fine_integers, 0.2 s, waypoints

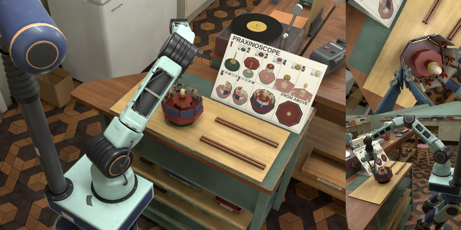R 592 102 927, 0 0 -100, -71 -71 0, 2. Base. Camera -506 -549 1996, 61 38 -70, 53 -85 0
59170,10229,92660,29002,-12019,-3,157,0,0,0

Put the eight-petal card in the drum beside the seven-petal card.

59166,10239,91545,29012,-12028,1,0,13,-45,-2
